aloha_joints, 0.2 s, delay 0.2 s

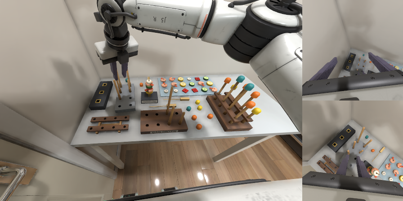R joints 107 3 -91 71 -89 77 -140, 560 88 197, 34 20 -92, 50 -86 0, 30. L joints 142 0 -125 37 117 -94 50, 611 155 483, 52 25 -82, 42 -91 0, 128. Torso joints 351. Camera 149 -9 459, 67 -8 -74, -11 -99 0
[2.484, 0.005, -2.181, 0.651, 2.043, -1.640, 0.879, 1.00, 1.861, 0.046, -1.594, 1.244, -1.549, 1.337, -2.441, 0.23, 0.351]

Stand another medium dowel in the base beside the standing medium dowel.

[2.484, 0.005, -2.180, 0.650, 2.043, -1.640, 0.879, 1.00, 1.833, -0.112, -1.597, 1.003, -1.556, 1.317, -2.525, 0.23, 0.351]
